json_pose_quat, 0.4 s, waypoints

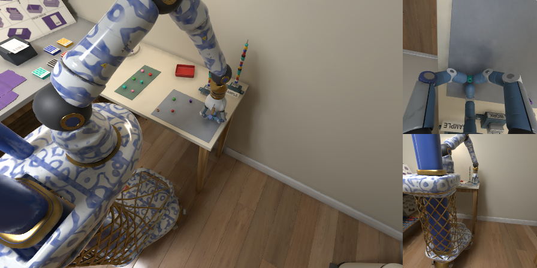R 459 -232 788, 0 0 -100, 32 95 0, 12, tips 0 -15 131, 12 7 130, -12 7 131. Base. Camera -58 -402 1479, 50 21 -84, 47 -88 6
{"arm": {"position": [0.459, -0.232, 0.788], "rotation": [0.001, 0.164, 0.986, 0.000], "gripper": 0.012, "thumb": [0.000, -0.015, 0.131], "index": [0.012, 0.007, 0.130], "middle": [-0.012, 0.007, 0.131]}, "base": [0.000, 0.000, 0.000]}

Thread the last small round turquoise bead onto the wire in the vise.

{"arm": {"position": [0.459, -0.232, 0.781], "rotation": [0.002, 0.165, 0.986, 0.000], "gripper": 0.014, "thumb": [0.000, -0.014, 0.133], "index": [0.012, 0.007, 0.133], "middle": [-0.012, 0.007, 0.133]}}
